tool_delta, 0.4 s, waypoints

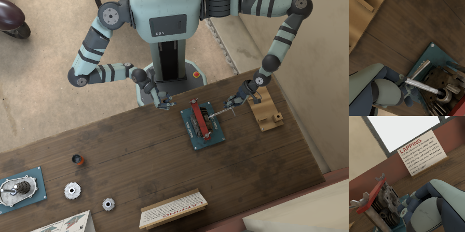R -28 1234 456, 97 17 -16, -16 1 -99, 0, tips 17 37 67, 15 40 104, 5 37 62, -8 34 55. L 192 1209 435, -91 29 -30, -30 -95 -1, 0, tips 13 -51 97, 19 -37 103, 4 -28 97, -9 -36 47. Base. Camera 1335, -2 95 31, 100 2 0

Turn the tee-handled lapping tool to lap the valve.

R500499501t500500500i500499500m500500500r500500500 L508482494501501606500t506478482i495516490m499505496r500500500 B500500500
